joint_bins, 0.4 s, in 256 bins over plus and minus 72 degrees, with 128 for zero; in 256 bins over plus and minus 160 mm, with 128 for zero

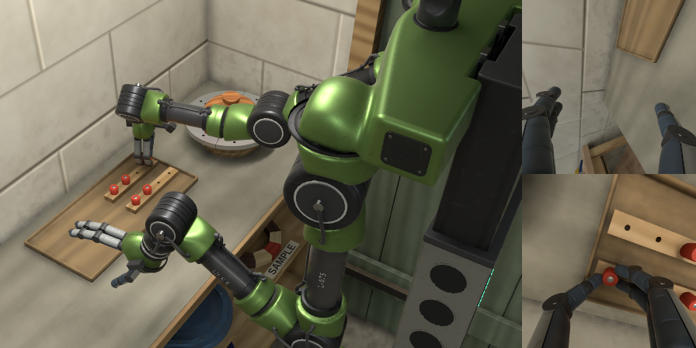R joints -15 46 44 -40 -85 -97, 729 -121 42, 0 0 -100, -40 92 0, 16, tips 0 -17 146, 12 16 147, -12 16 147. L joints 11 -8 139 0 -108 0, 510 307 179, 87 18 -46, -45 -9 -89, 126, tips 0 75 145, 12 -74 147, -12 -74 147. Torso joints 548. Base. Camera -177 935 1180, 35 -67 -65, -86 -50 4

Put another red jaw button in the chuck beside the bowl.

128 128 131 128 126 126 0 128 132 127 128 125 127 128 125 127 128 128 128 128 128 128 255 128 128 128 128 128 128 128 128 128 128 128 128 128
